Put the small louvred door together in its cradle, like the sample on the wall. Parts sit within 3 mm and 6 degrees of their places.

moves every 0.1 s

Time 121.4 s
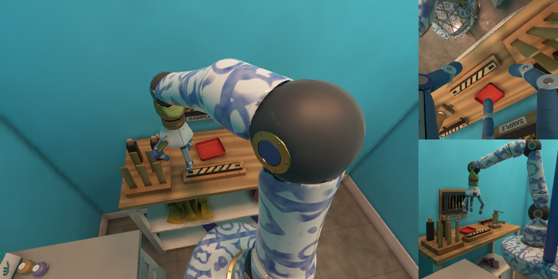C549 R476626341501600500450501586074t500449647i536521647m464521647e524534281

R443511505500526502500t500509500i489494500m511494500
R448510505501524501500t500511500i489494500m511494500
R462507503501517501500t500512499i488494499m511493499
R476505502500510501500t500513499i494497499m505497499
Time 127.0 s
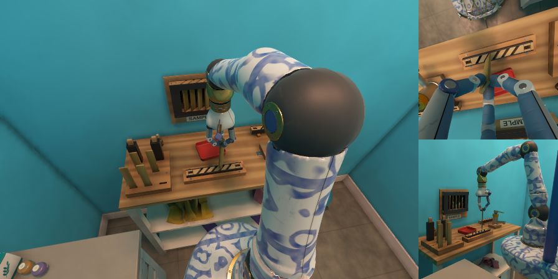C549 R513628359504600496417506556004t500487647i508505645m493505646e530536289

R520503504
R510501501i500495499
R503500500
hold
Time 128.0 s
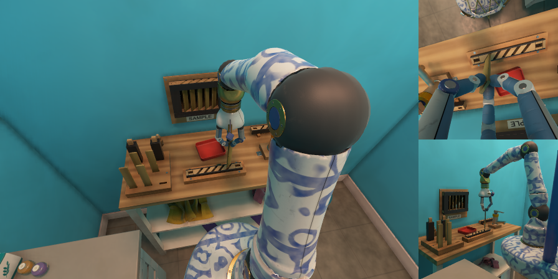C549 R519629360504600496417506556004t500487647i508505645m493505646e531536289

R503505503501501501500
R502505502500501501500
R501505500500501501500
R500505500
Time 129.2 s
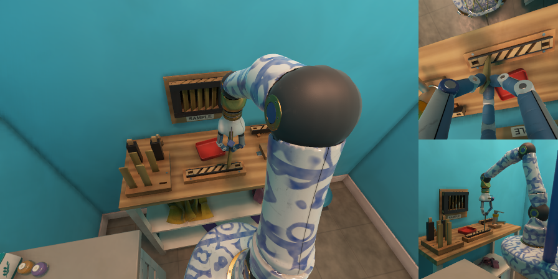C549 R520637361502600497418504558004t500487647i508505645m493505645e531537292

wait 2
Rt500505498i500497499m500497499
Rt500501500i499500500m501500500
Rt500499500i501501500m499500500
Rt500498500i502501500m498501500
Rt500498500i503501500m497501500
Rt500497499i503501500m497501500
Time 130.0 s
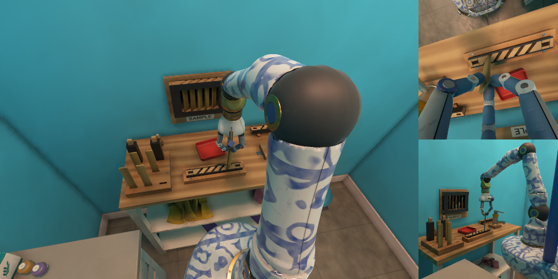C549 R520637361502600497418504558009t500484647i510506645m491506646e531537292

Rt500495499i506503500m493503500
Rt500497500i506503501m493503501
hold
hold
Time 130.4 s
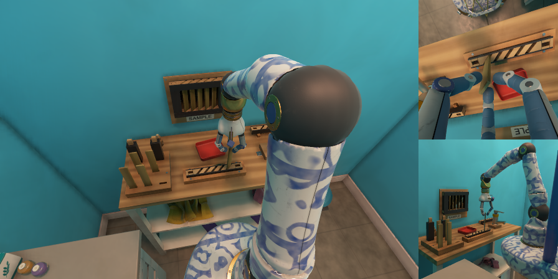C549 R520637361502600497418504558020t500481647i515509646m485509646e531537292

hold
hold
hold
R500493500t500497499i504502500m496502500
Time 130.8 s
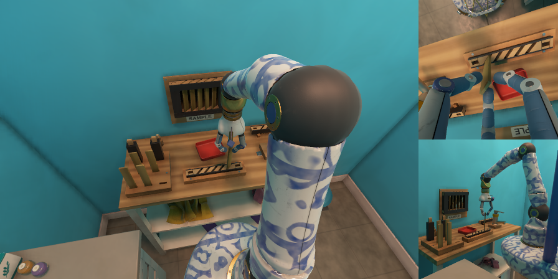C549 R520636361502600497418504558021t500481647i516509646m484509646e531537292

R500486500
R499480500500503500500t500497500
R496477500500505500500
R488480499500507500500
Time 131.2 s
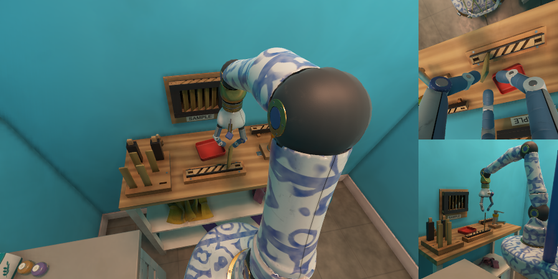C549 R518627361502600497421504562029t500478647i519511646m481511646e531536289

R478487499500508500500
R467495499500510500500
R459501499501511501500
R454504498501513501500
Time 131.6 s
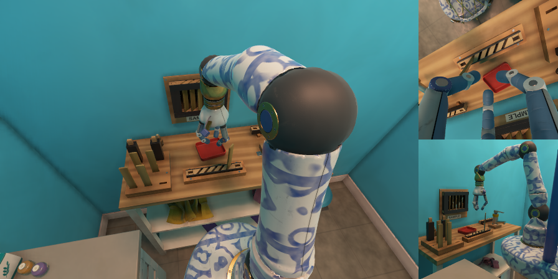C549 R503626360502600497432503574029t500478647i519511646m480511646e528536289

R451504498501514501500
R450504499501514501500
R450504498501514501500
R449504498501514501500
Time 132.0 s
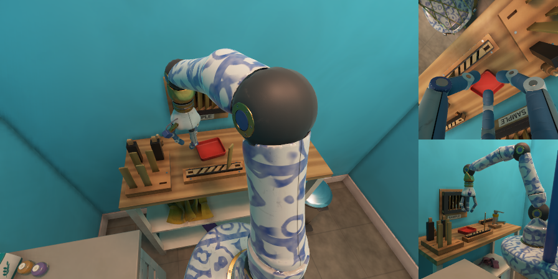C549 R481627359501600498450502587029t500478647i519511646m480511646e521538294

R450504498501514501500
R450504498501514501500
R450504498501513501500
R452504499501513501500
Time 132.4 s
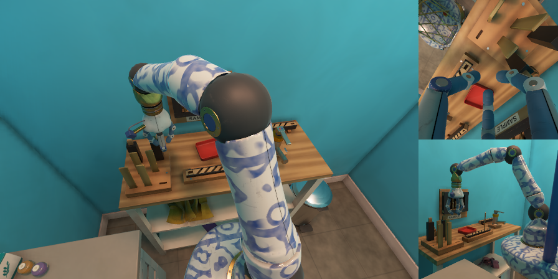C549 R458629358501600499469501595029t500478647i519511646m480511646e511543300

R457503499501512501500
R469502499501509501500
R481501499501506501500
R492500499
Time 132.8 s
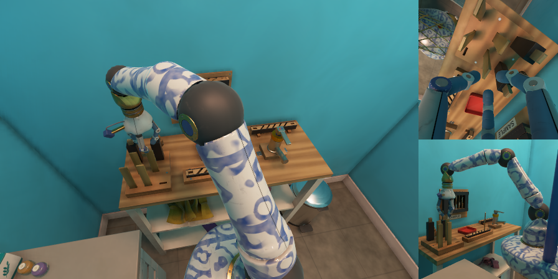C549 R447630358501600500481500598029t500478647i519511646m480511646e503548303

R498500500
R500500500
hold
hold
R501504500
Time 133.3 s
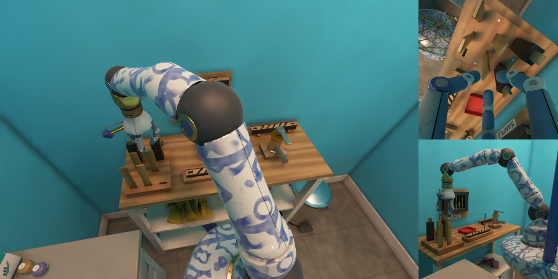C549 R446630358500600500481500598029t500478647i519511646m480511646e503548303

R501510500
R501515500
R501518500
R500516500
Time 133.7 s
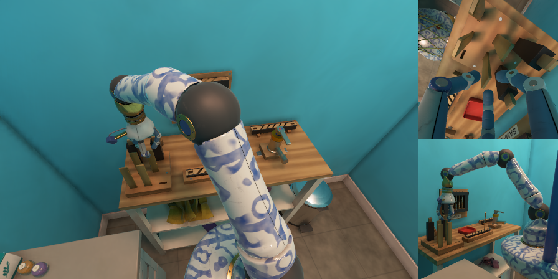C549 R446636358500600500481500598029t500478647i519511646m480511646e502549304

R500512500
R500506500
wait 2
Rt500503500i498499500m502499500
Rt500506500i496498500m504498500
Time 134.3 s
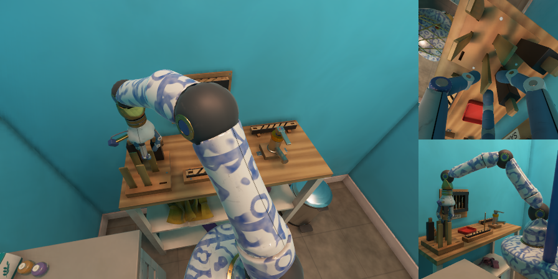C549 R446640358500600500481500598028t500478647i519511646m481511646e501550305

hold
Rt500506500i496498500m504498500
Rt500505500i496498500m504498500
Rt500505500i496498500m504498500
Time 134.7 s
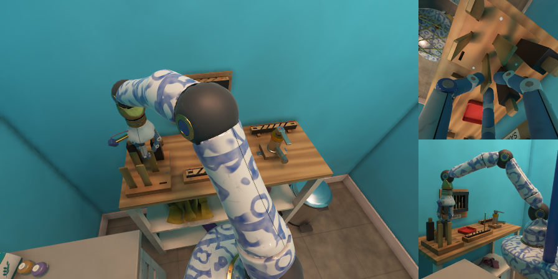C549 R446640358500600500481500598017t500485647i515509646m485509647e501550305

Rt500506500i496498500m504497500
Rt500505500i496497500m504497500
Rt500501500i498499500m500499500
Rt500504497i496497497m504497497
Rt500507496i492495495m508495495
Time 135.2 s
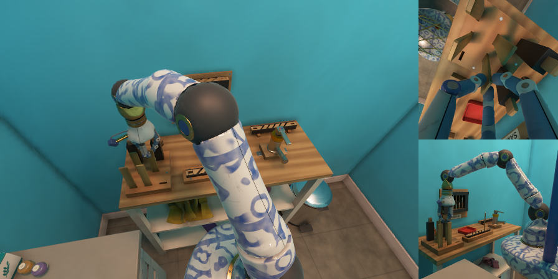C549 R446640358500600500481500598010t500488647i512507647m488508647e501550305

Rt500508496
hold
Ri498495498m502495498
Ri499494498
Rm501494498
hold
R500499500
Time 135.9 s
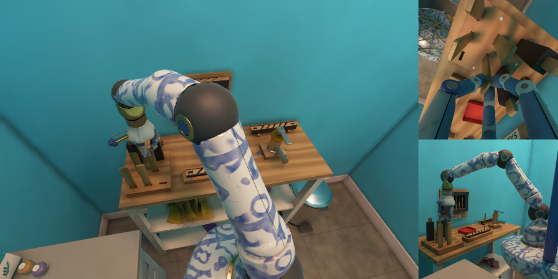C549 R446640358500600500481500598005t500489647i508507645m492507645e501550305

R500494500
R500487500
R501482500499499500500t500508496i500494499m500494499
R501479500499498500500
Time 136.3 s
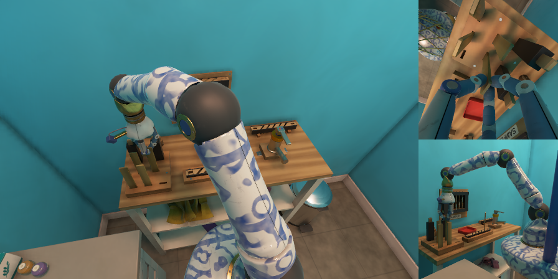C549 R446635358500600500480500598005t500489647i508507645m492506645e502549304

R506477500500495500500
R513477500500491500500
R524485500499488499500
R533494500499487499500
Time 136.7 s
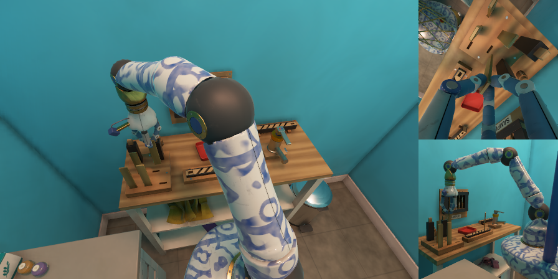C549 R452626358500600499468501595005t500489647i508506645m492506645e507545301

R540498500499485499500
R546500499498483499500
R547500499498483499500t500509495i501494499m499495499
R547500500499483499500
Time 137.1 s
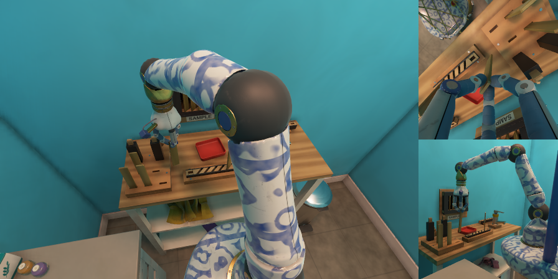C549 R471626358501600498446503584005t500488647i508506645m492506645e517540297

R548500500499482499500t500508496i496496497m504496497
R548501499498482498500
R547501500498483498500
R546501500498484499500
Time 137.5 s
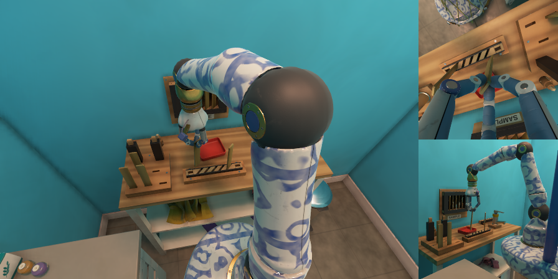C549 R493627358503600496425505566004t500488647i507506644m493506644e525537291

R545502501499487499500
R541503503500491499500
R531504504
R521504503
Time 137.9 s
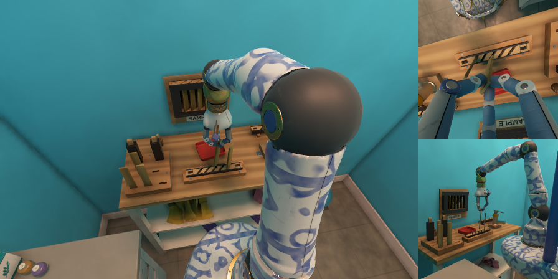C549 R509628359504600496417505555004t500488647i507506644m493506644e529536289

R510502502
R503500501500500499500
hold
hold
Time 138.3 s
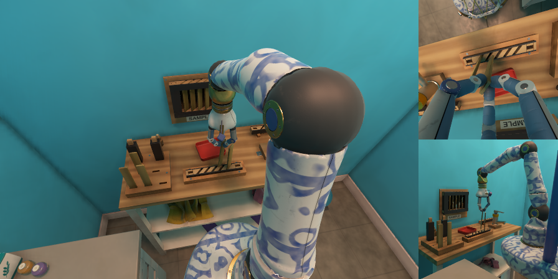C549 R513629359504600496417506555004t500488647i507506644m493506644e530536289

hold
hold
hold
R500502500499500498500
R500504501498501496500
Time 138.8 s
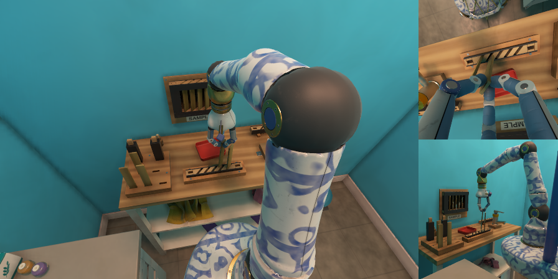C549 R513629359507600495417508555004t500488647i507506644m493506644e529536290

R500505501
R500505501499500498500
R500504500
R500505500
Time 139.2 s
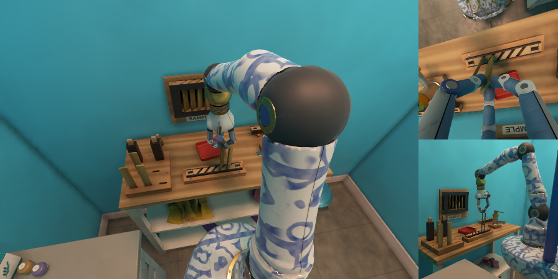C549 R513631360509599494418511555004t500488647i507506644m493506644e529537292

R500505500
R500506500
R500507500
R500508500
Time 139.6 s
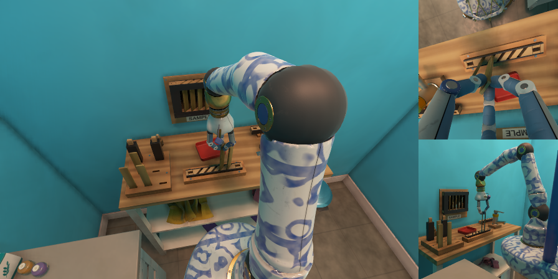C549 R513634360509599493418511555004t500488647i507506644m493506644e528537293

R500508500
R500506500
R500503499
hold
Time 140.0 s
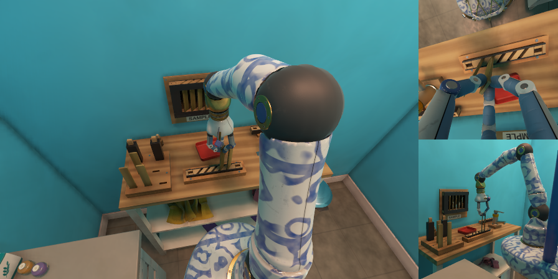C549 R513637359509599494418511556004t500488647i507506644m493506644e528538294

R500500500
hold
Ri497496498m503496498
Rt500504497i500498499m500498499
Rt500498499i505501501m495501501
Rt500493500i509503502m491503502
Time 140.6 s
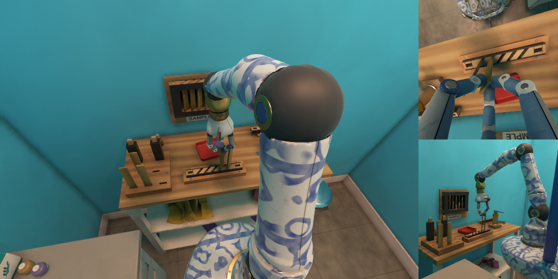C549 R513637360509599494418511556006t500487646i508506644m492506644e528538294

Rt500493500i509503502m491503502
Rt500494500i507503502m493503502
Rt500498500i503501501m497501501
hold
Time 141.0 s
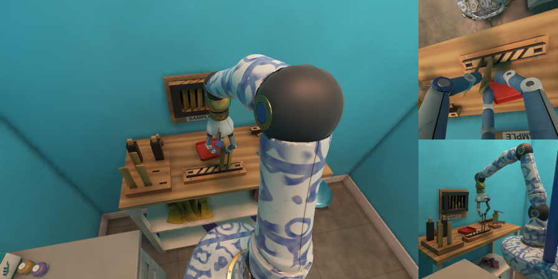C549 R513637360509599494418511556023t500481646i517509647m483509647e528538294

hold
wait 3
R500494500t500497500i503502500m497502500
R500486500500501500500
R499479499500503500500t500497500m498502500
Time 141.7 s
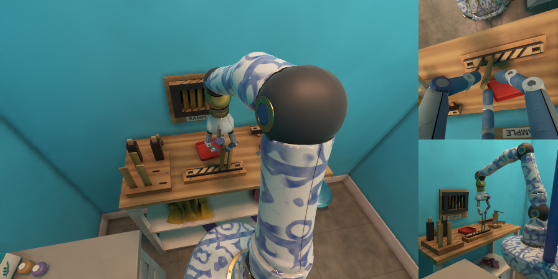C549 R513634359509599493418511556026t500479646i519510647m481510647e528537293

R497477499501506501500i501501500
R489481497501507501500
R479487495501508501500
R469495493501510501500
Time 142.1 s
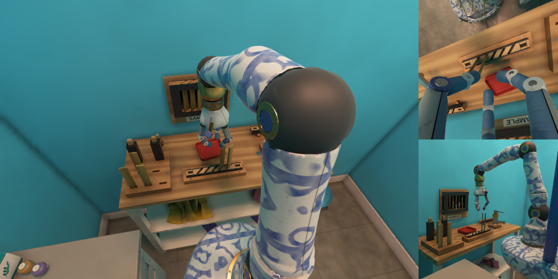C549 R506625358507600494425509566029t500478646i520511647m481511647e528536290

R461501491501512501500
R456503489501513501500
R453504488502514501500
R452504488502514502500
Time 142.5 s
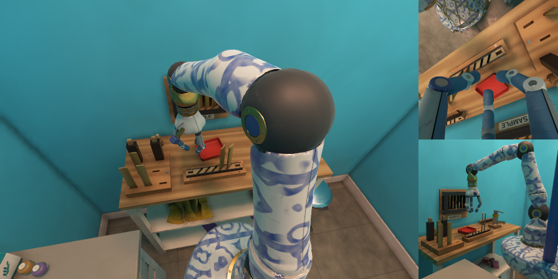C549 R489627353506600495438507578029t500478646i520511647m481511647e523537290

R451504488502514502500
R452504489502514502500
R452503488502514502500
R452503488501515502500
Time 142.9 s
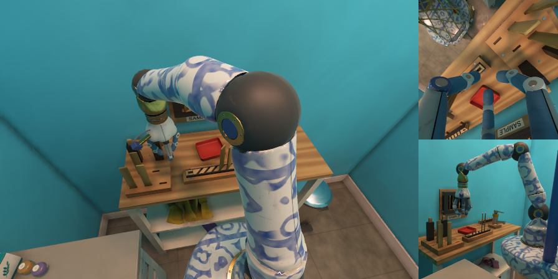C549 R464628347503600498459503591029t500478646i520511647m481511647e516539293

R452504488501515502500
R454504489502513502500
R459503490502512502500
R470502492501509502500
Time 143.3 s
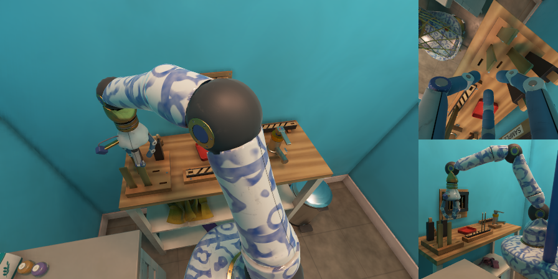C549 R445630342501600499478501598029t500478646i520511647m481511647e507543296

R482502495501506501500
R492501498
hold
hold
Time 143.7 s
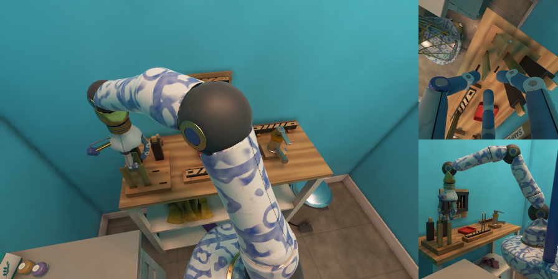C549 R442630342500600500482500598029t500478646i520511647m481511647e504544296

R501499500
hold
hold
R500504500
R501510500
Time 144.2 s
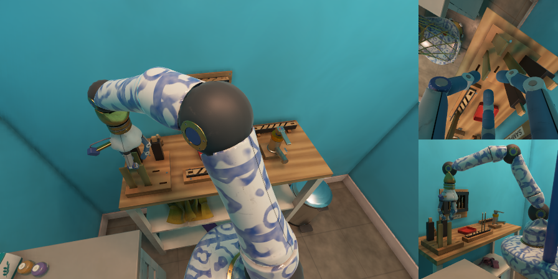C549 R442631342500600500481500598029t500478646i520511647m481511647e504544296

R501516500
R501519500
R500516500
R500512500
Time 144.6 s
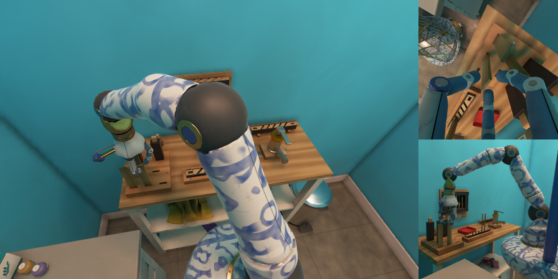C549 R442638342500600500481500598029t500478646i520511647m481511647e503545297

R500506500
hold
hold
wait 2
Rt500505500i495497500m505497500
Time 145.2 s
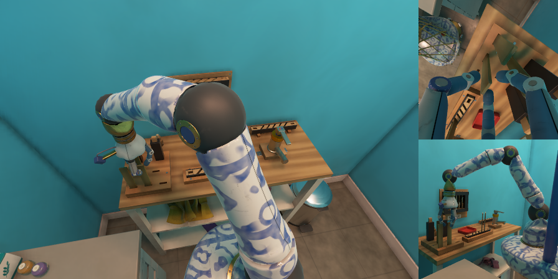C549 R442640342500600500481500598029t500478646i520511647m481511647e503545298

hold
Rt500505500
Rt500505500i495497500m505497500
Rt500505500i495497500m505497500
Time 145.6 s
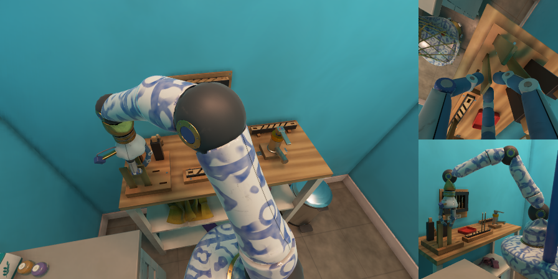C549 R442640342500600500481500598016t500484647i514508647m486508647e503545298

Rt500505500i495497500m505497500
Rt500505500i495497500m505497500
Rt500500499m505497500
Rt500502499i496498498m503497498
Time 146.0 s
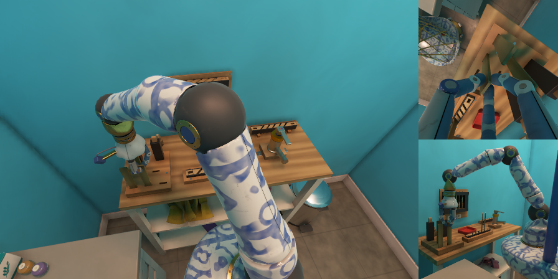C549 R442640342500600500481500598008t500486647i510506648m491506648e503545298

Rt500506497i493495495m506495495
Rt500508496i493495495m506495495
Rt500509496
Ri496495497
Rt500507497i497494497m504495497
hold
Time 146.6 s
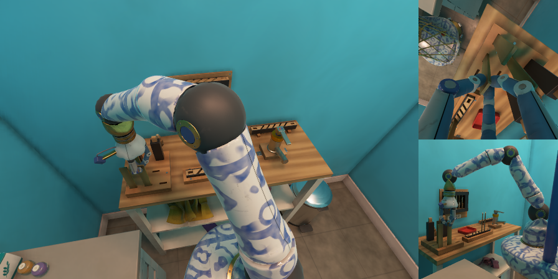C549 R442640342500600500481500598004t500488646i507505645m493505646e503545298

hold
R500493500
R500486500i497494498m503494498
R501482500500499500500i494496496m506495496
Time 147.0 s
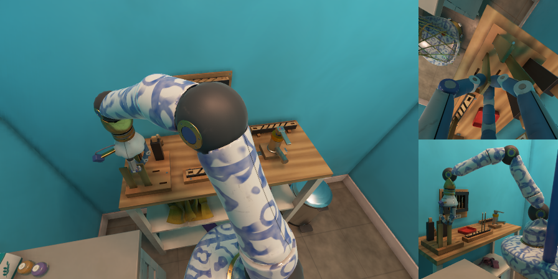C549 R442638342500600500481500598004t500487646i507505645m493505645e503545297

R502480501500498500500
R506477502499495500500
R512477503499491500500
R522485506499488499500
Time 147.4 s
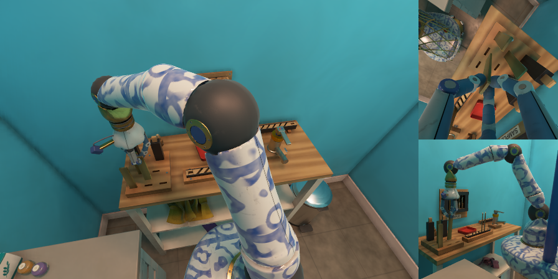C549 R445627343500600499473500596003t500487647i506505645m494505645e507543295

R531494508499486499500
R538499510498484499500
R543500511498483498500i495495497
R545501512498483498500
